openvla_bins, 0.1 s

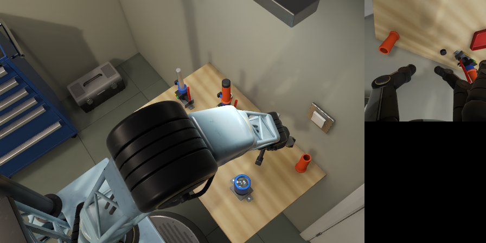R 307 46 1058, 31 7 95, -87 -38 32, 45, tips 0 -35 176, 30 125 157, 0 33 178, -30 125 157. Camera 2019, -13 -48 -87

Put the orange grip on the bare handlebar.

142 135 126 128 128 122 76 128 128 128 128 128 128 128 128 128 128 128 128
